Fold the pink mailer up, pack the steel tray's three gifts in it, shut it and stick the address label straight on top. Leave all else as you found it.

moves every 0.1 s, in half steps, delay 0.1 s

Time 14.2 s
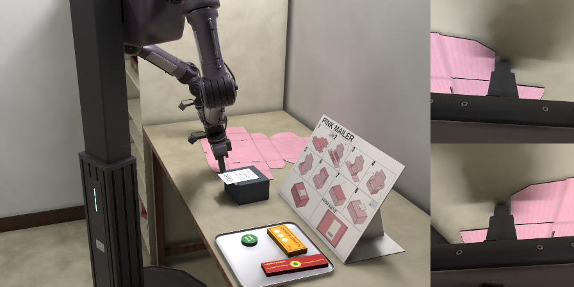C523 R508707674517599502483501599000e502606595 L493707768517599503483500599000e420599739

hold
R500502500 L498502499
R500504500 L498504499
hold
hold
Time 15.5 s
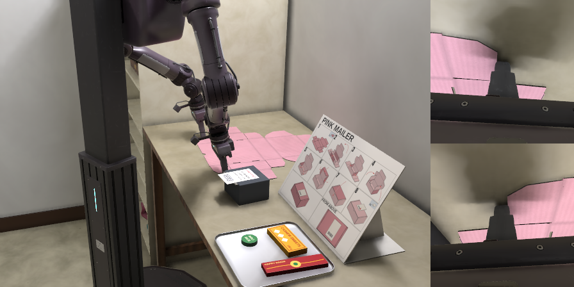C523 R510707673517599503474501597000e503605595 L486707763517598506474499596000e411601737

R516498498503482499500 L465500463497484498500
R514498500504484501500 L468500462497484498500
R513498502504482501500 L469500460497484501500
R512498500503482499500 L469500460497484501500
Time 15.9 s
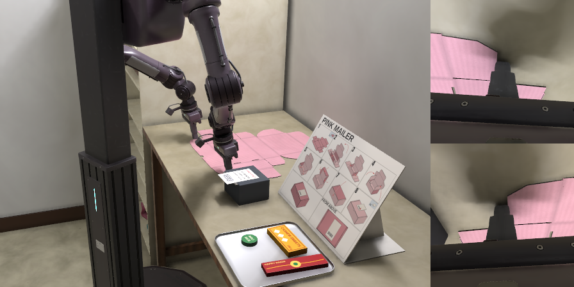C523 R514707672516599506460501592000e507603593 L477707757515598509460498591000e398603733

R513498502503482499500 L470500459497484498500
R512498503503482502500 L470500459497482498500
R514498504503482502500 L471500457498482499500
R512498508503482499500 L472500458498484499500
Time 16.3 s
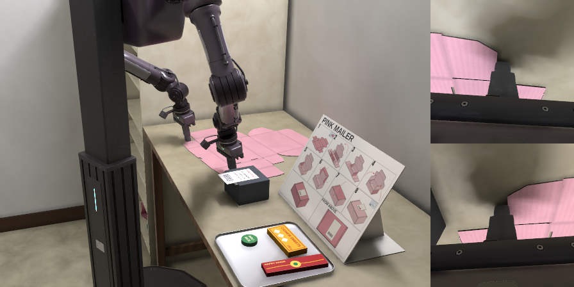C523 R518707671515599507450501587000e509602592 L471707751515598510449499586000e392603730

R512498508503482499500 L474500459497484498500
R511498509504482501500 L475500458497484498500e474498488
R509500508503482502500 L475500458497484498500
R508498510503482502500e519496508 L477500459497484498500
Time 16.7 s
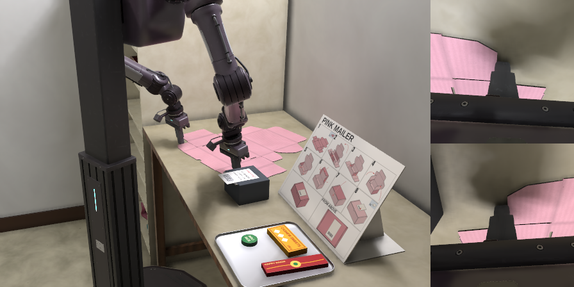C523 R521707671514599509438501578000e513601592 L463707744513598513437499578000e383602727

R511498512503484499500 L481500459497486498500
R508498510503486502500 L484500463498488499500
R502498508503490502500 L489500469498492499500
R497498505503494502500 L494500477496494499500
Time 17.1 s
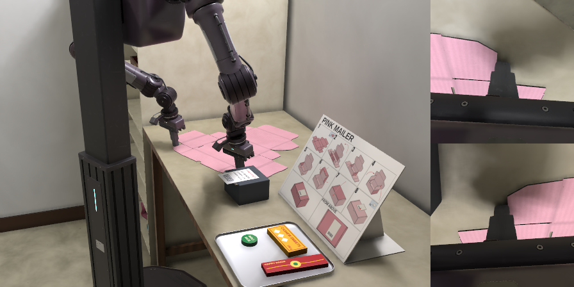C523 R524707672513599511430501572000e516600593 L459707739512598514430498571000e379602724

R492498505503496502500 L498500482497498498500
hold
hold
L504500491
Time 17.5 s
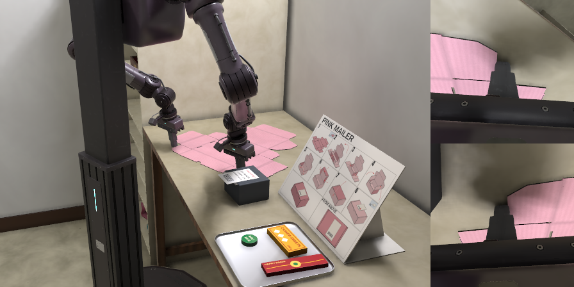C523 R525707672513599511429501571000e516600593 L458707738512598514429499570000e378602723

hold
R490500508502500501500 L507500493
R491500511 L510500492
R491496511 L510498492
R490492512 L510492492
R488486511 L511486490
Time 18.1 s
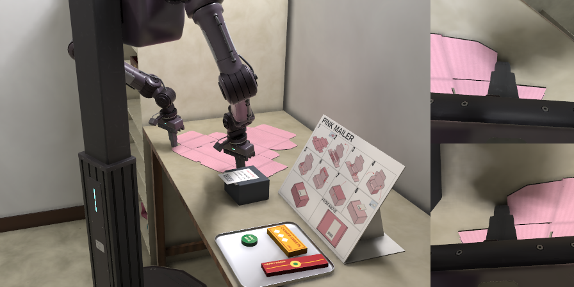C523 R525707672513599511430502571000e516601594 L459707738511598514429498570000e379602723

R487482508 L510482488
R483474511 L513474484
R481468514 L515468481
R476464518 L520462477
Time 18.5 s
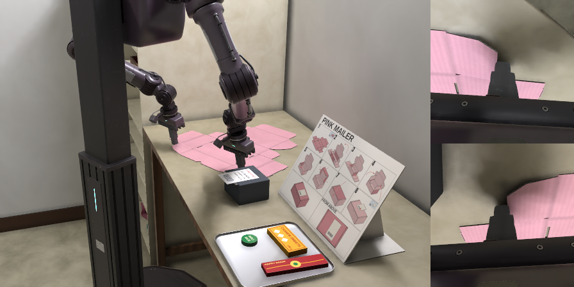C523 R524703673514599510430502571000e516600592 L459703738511598514429498570000e377601723

R470462524 L526462471
R463466531506498506500 L530466465494502494500
R460472536509500508500 L536472459491502492500
R455484540511500509500 L542484454491500492500
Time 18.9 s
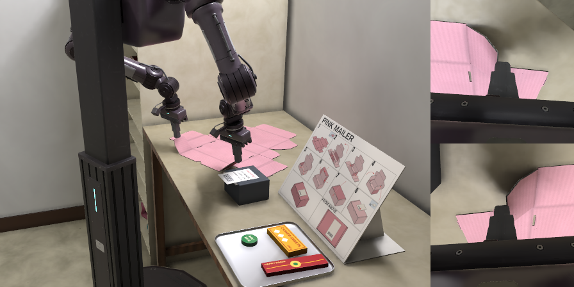C523 R520694678512599512429500571000e514601592 L464694733513598512429500571000e377602721

R460490539509500508500 L541490460493500493500
R459496540507500507500 L541498460494500491500
R459508538507500507500e492512526 L538508460494500491500
R462522533508500505500 L531522463493500493500
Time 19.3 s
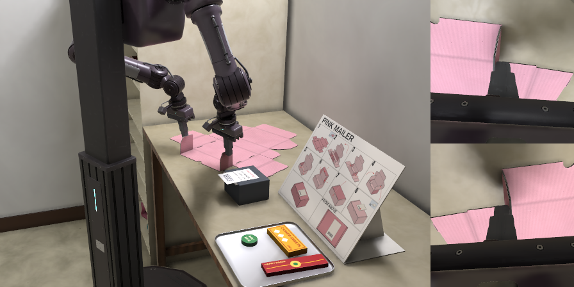C523 R511693687506598518430491571000e511603596 L473694724518598507430508570000e381605718

R468532527507500504500 L528532468493500493500
R478538519 L520538477
R485538512502500501500 L513538484
R490534508 L507534490e523506505
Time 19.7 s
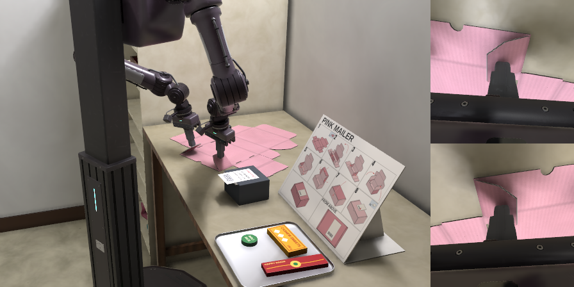C523 R505701692503598521430487570000e509606602 L479701718522598503430514570000e387607716

R493530503 L503530495
R497522501 L500522500
hold
R503488495 L493488503
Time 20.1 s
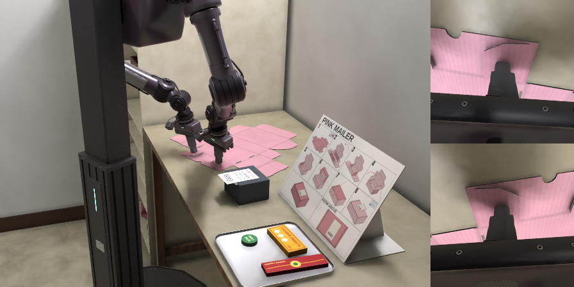C523 R504705693503597522430486570000e509606604 L480705718522597503430514570000e389607717

R508464488 L488464507
R516446482495500497500 L482446517505500503500
R522442474491500492500 L474442521509500508500
R528442468489500488500 L468444527511500512500
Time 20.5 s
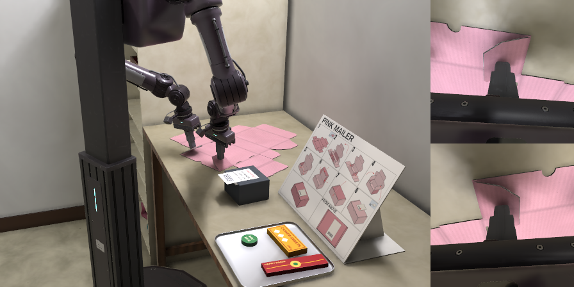C523 R507697690505598519430489571000e510605598 L477697720520598505430511570000e383606718

R535450465487500487500 L465448535515500514500
R556470465489500491500e515488484 L466470556
R578492465 L466492578502500504500
R588500467 L465500587
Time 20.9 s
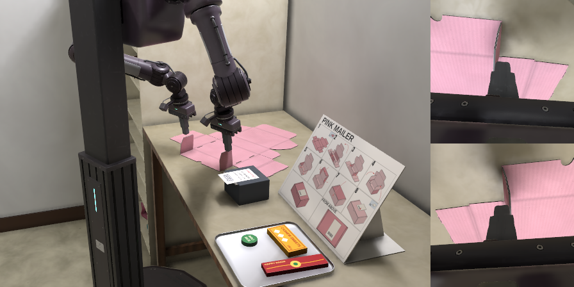C523 R515689684512598512429500571000e512602594 L470689728513598512429501571000e379604719

R587504466 L467502586e493492514
R586510468 L469510585
R584520474 L474520588
R585530479 L480530585
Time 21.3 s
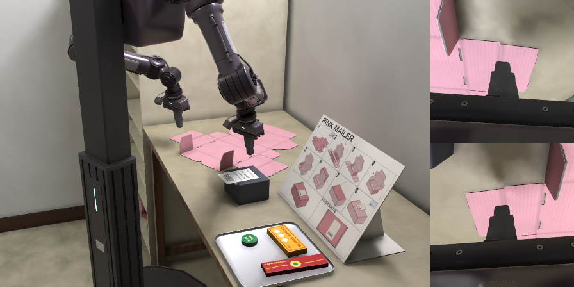C523 R537690676512599512429500571000e517599592 L463690750512599512429500571000e378602723

R583536483 L483536584
R582540484 L484538583
R575542487 L487540575
R547546495501500498500 L494548546
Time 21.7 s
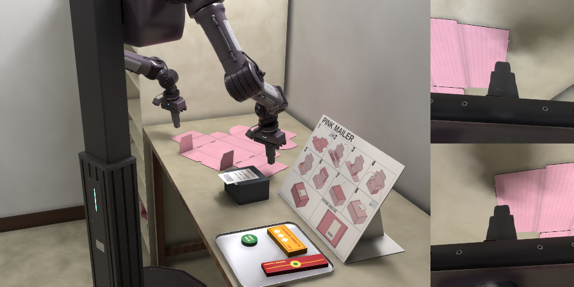C523 R555699673512599512429500571000e522599598 L459699769512599512429500571000e385602729

R516550501 L502550516
R490534512 L511532490
R479508517 L519510479
R480496516 L514496483
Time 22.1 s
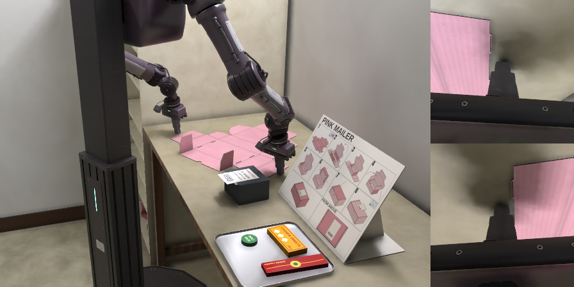C523 R558707674512599512429500571000e521601603 L461707772512599512429500571000e390603730

R491492506 L507490490
R489480510 L508478491
R486468510 L510470488
R484460513e505494492 L514462483
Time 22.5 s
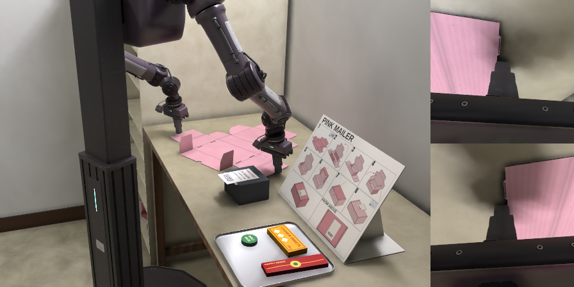C523 R558704675513599511430502571000e521601601 L461704771511598513429499570000e388603729

R479460517 L516460479
R476460522 L521460475
R476466522 L521468475
R491488506 L505490492
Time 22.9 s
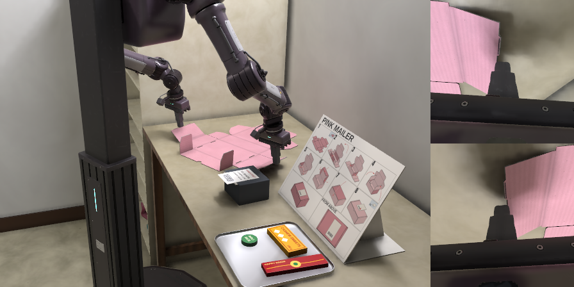C523 R555696677513598511430502571000e521600599 L464696768511598513429499570000e387603728

R510512488 L486512510
R521514475 L476512522
R525502473 L475502524
R516498479 L480498516
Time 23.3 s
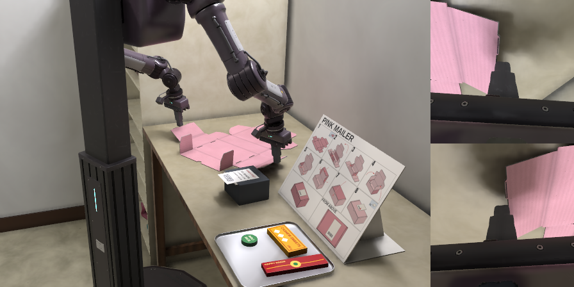C523 R557697676513599512429501571000e522599599 L462697771512599512429500571000e386603729

hold
hold
hold
R500498500
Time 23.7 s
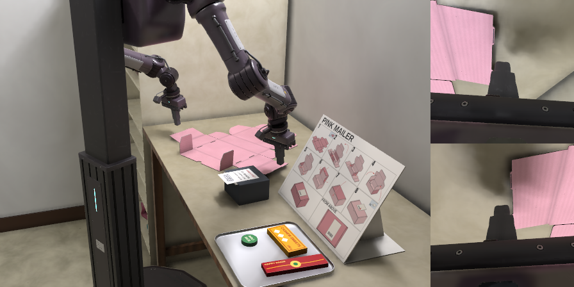C523 R559697673512598512429500571000e523598597 L460697773512598512429500571000e385602729

hold
L498498499
hold
R498498499
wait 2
R513494535 L535496513501500498500
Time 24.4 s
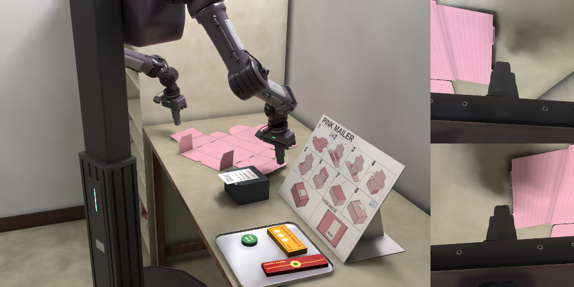C523 R559697673512598512429500571000e523598597 L460697773512598512429500571000e385602729

R528490571503500499500 L568490528504500498500
R535490585504498498500 L582488535
R533492584 L581492534501498498500
R526494581502500497500 L580496524502498497500
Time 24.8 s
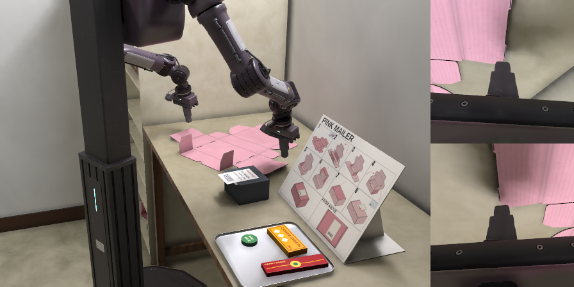C523 R566695690513598514429500570000e525600613 L476695780514598514429500570000e400603733

R512502577 L574506510
R487526563 L564526487
R466546552 L551546466
R464552534 L535552465
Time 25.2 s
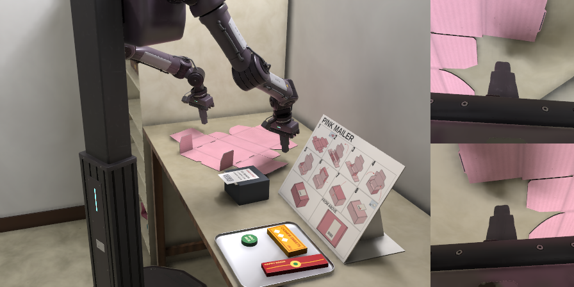C523 R565701705514598514429500570000e525601629 L491701778514598514429500570000e415603734

R473544523 L524544475
R479526517 L516524479
R481506514 L514504483
R487496508 L506498487
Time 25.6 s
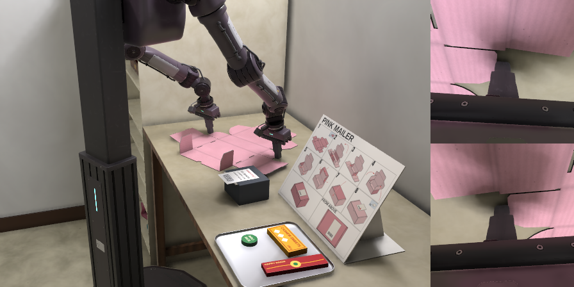C523 R561707709515598514430501571000e522601636 L495707775514598515428499570000e422602732

R486492510 L506494487
R486486510 L508486488499502497500
R486478510 L509478487
R483472511 L511472483
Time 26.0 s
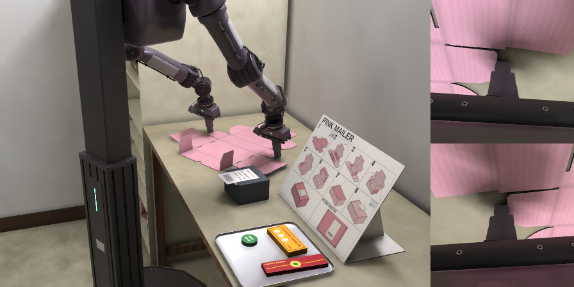C523 R561706709516598513430502571000e522601635 L495706775513598516428498570000e420603732

R481466514 L515468481
R475462520 L521462475e496500502
R471462526 L526460471
R465466532506498506500e499502502 L532466466494502494500
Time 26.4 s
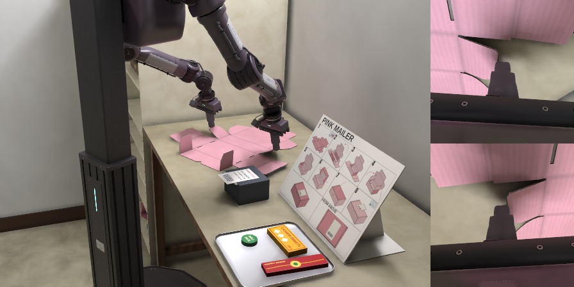C523 R558697712516598513429502571000e522602631 L497697772513598517429498570000e417603732

R460472536509498508500e497502505 L537474462491502492500
R455484540511498509500 L541484455489502491500
R459490538509500508500 L540492457491500492500
R460496536507500507500 L540498457494500491500
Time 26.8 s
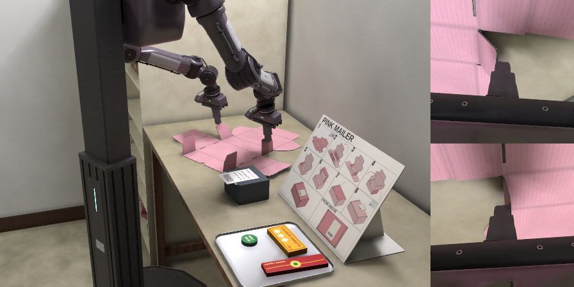C523 R550693720510598519429494570000e520603633 L506693764518598510429506570000e419605729

R457506536507500507500 L537508458494500491500
R463520531507500507500 L531522460493500493500
R471530526507500504500 L527532470494500494500
R480536520505500503500 L520536480496500495500
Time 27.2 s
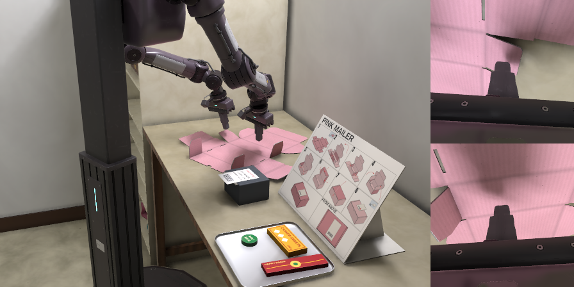C523 R542697727505597524429487570000e517603639 L513698756523597506430513570000e425604726

R484536513502500501500 L512536486
R490534505 L507532490
R493528503 L503528492
R496518499 L501520496
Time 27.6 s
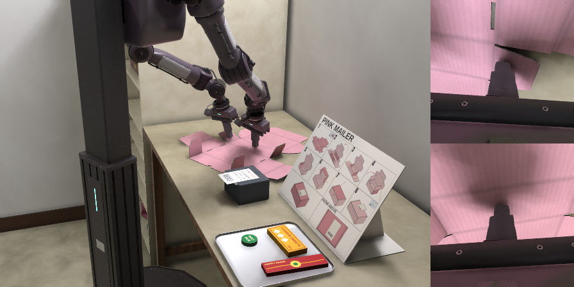C523 R540705730505597524429486570000e515601646 L516705754524597505430514570000e432603725

hold
R503478495 L493478503
R509454489 L487454508502500501500
R516442479496500495500 L480442516505500503500
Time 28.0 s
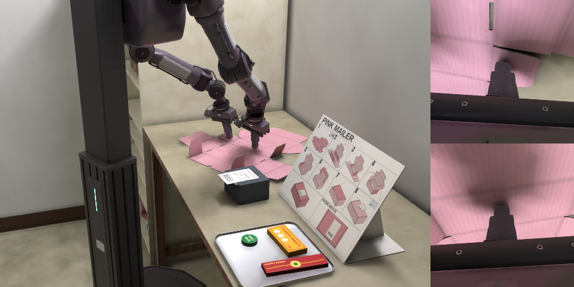C523 R541702729505597524429486569000e516602642 L515702755524597506430513570000e428604726

R521442471491500492500 L474442521507500507500
R528444468489500488500 L467444529511500512500
R530448469487500487540 L469446530515500514540
R519456479491500492540e515494491 L481456518510500511540
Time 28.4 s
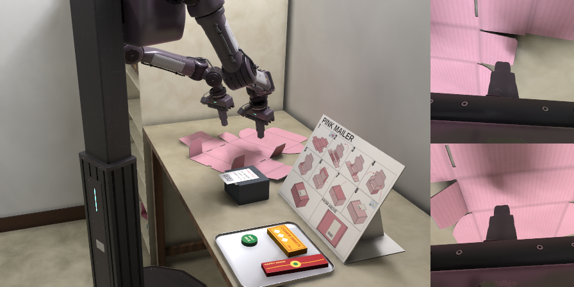C523 R546691723512598518429496570000e518603635 L509691760518598512429504570000e421605727

R502466489495496497540e510496495 L487466501504504505540
R476480475494470498540 L473480475499530504540e476502508
R454494450491442499540 L451494451499558509540
R441498440490430501532 L440498442500570512540
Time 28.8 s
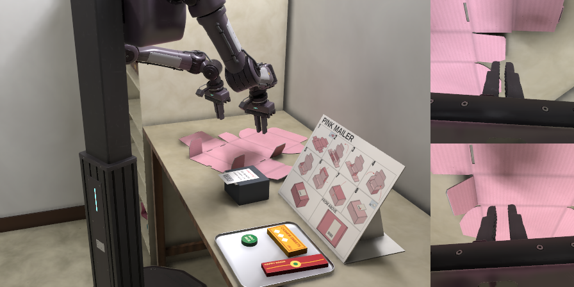C523 R545685718513598515419502558023e520603630 L504685758515598513441498581014e416605728

R440498439490428501500 L440498439500572512500
R441500440490428501500 L440500442500572512500
R442500443489428502500 L442502443500572512500
R442500443487428501500 L442502443498572511500
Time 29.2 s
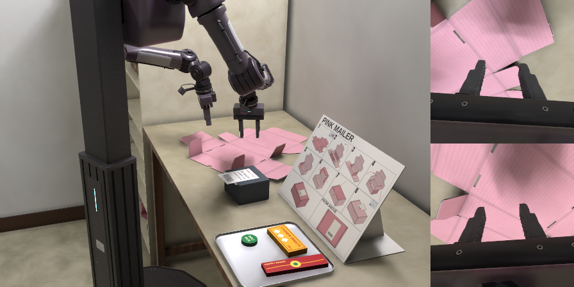C523 R530685704504599511400504500048e524602618 L490685744511599505499495600047e404605731

R441500440488428500500 L440502442498572511500
R441500440490430501500 L438500441500572512500
R441502440490432501500 L440500442500570512500
R445510442490438501500 L443510444499562509500
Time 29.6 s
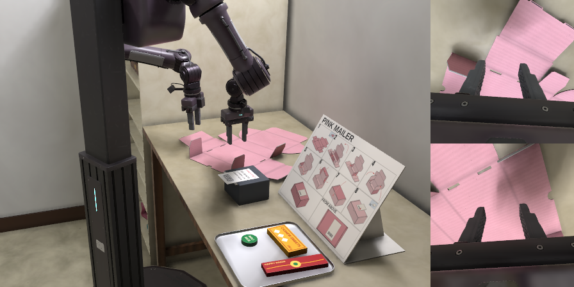C523 R517685691500600504415503448048e527600613 L477685731504600501551497586047e397603734

R450518448493448500500 L449520450500550507500
R469514468496470499500 L468516469499528504500
L489504488499508502500
R498500499
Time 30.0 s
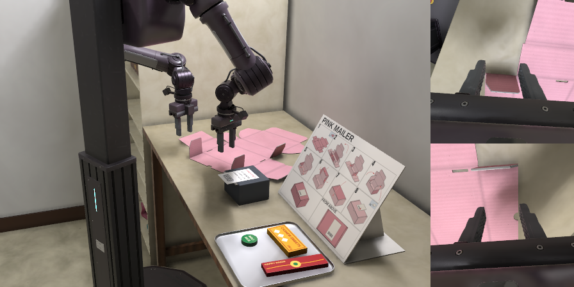C523 R511688683500600500430500428048e527599610 L470688724501600500570500571047e394602735

L500500500
hold
hold
R516484501502520501460 L505482510501490498460
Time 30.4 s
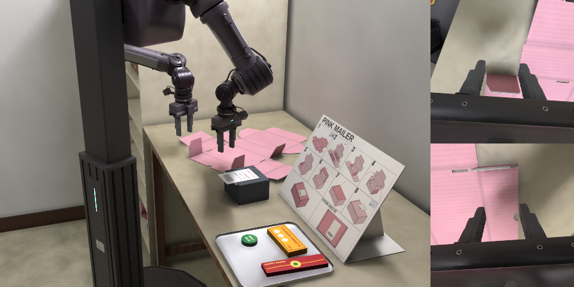C523 R511688684500600500430500429048e527599610 L470688724500600500570500571047e394602735

R534472506504540501460 L511470527499478497460
R548480507507554500460 L517478540501464496460
R554494509507562500500 L521492548502456494500
R558498509507566500460 L524498551500452493464
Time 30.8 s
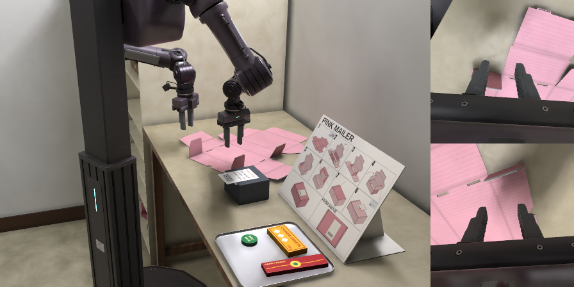C523 R519684685500600504411502455036e527599608 L473684731503600501554498584029e394602734

R557500508507568500472 L524500554500452493500
R558500509508568498500 L523500553501452491500
R556498510508566498500e495502497 L523498553501452491500
R556498510510566499500 L523498553500452493500
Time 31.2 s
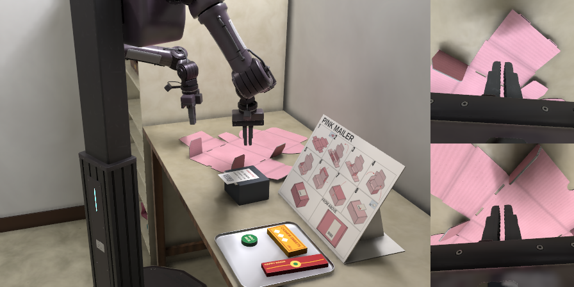C523 R533684688505599509401504511000e525599605 L479684744509600503515496599000e396603733

R557500508509566501500 L524498554500452493500
R552504508507564500500 L523498553503454492500
R547510509508562498500 L523498553503454492500
R542530506506552499500 L523498553500452493500
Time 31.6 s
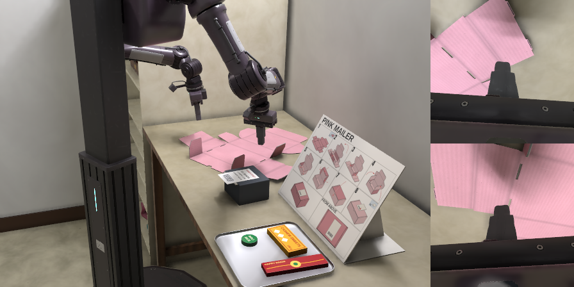C523 R545685690510599512418501558000e522601605 L485684756512599507479496598000e399604732

R533552505504536501500 L523498553500452493500
R519574503503518499500 L524498551501452491500
R506586502 L522502550501452491500
R501572498 L519510544502454494500
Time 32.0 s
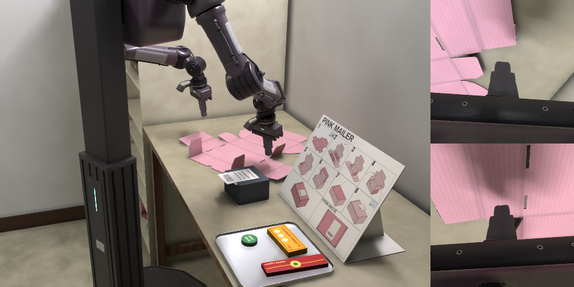C523 R550701691511599512430500571000e521603611 L490685768514598512445498583000e405605731

R494548501 L515518536502458494500
R482524512 L512538525501474496500
R467508524 L508556517
R458508532 L505562510
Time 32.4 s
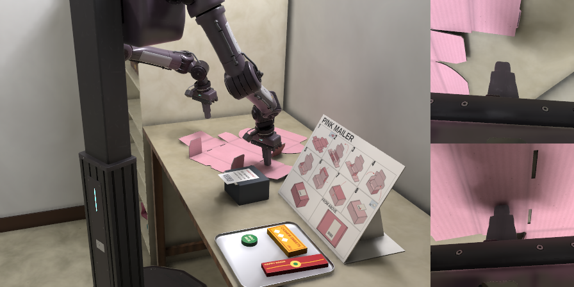C523 R549706692512599512430500571000e520604615 L493691774514598515429500570000e409604732

R455508535 L498560506
R460508531 L497546501
R462508525 L498530499
R474508514 L500512500
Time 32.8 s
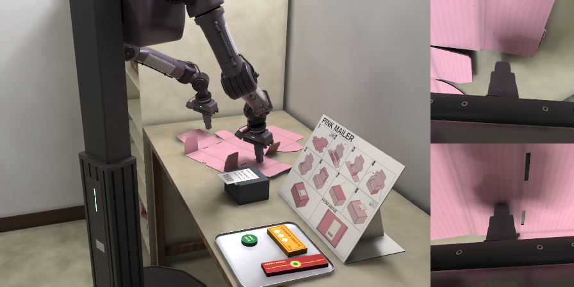C523 R542707699512599512430500571000e517605619 L493703775514598515429500570000e416603733

hold
hold
hold
L514502497489504488500
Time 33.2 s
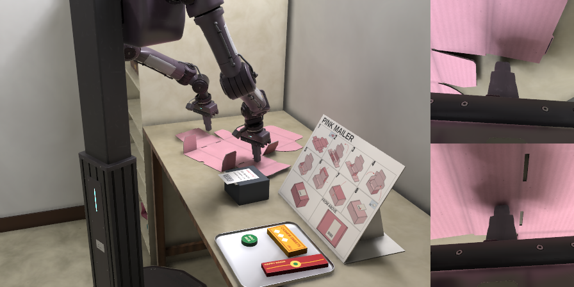C523 R541707700512599512430500571000e517605620 L493704775514598515429500570000e417603733

L528506494478506479500
L535506494473506475500
L533504493475506476500
L525500488483502482500
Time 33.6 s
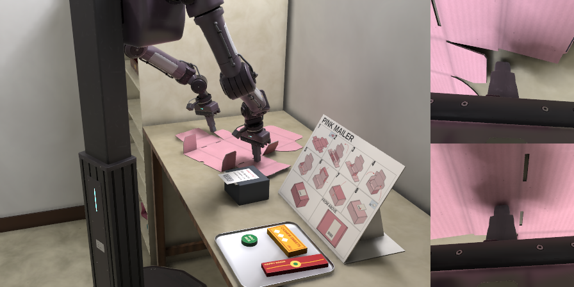C523 R541707700512599512429500571000e517605620 L500706774531595497434524572000e426599736

L514494485
L509484487500500500500
L510474485504502505500
L513466480511502509500e479510491
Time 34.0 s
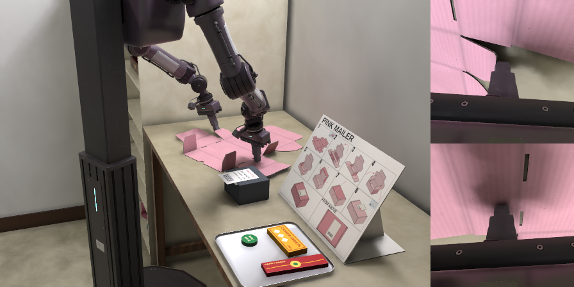C523 R541707700513599512430501571000e517605620 L502703772533594495435527571000e426600735

L519462474516500513500
L525462466516500515500
L532468459515500514500
L535476458511500509500
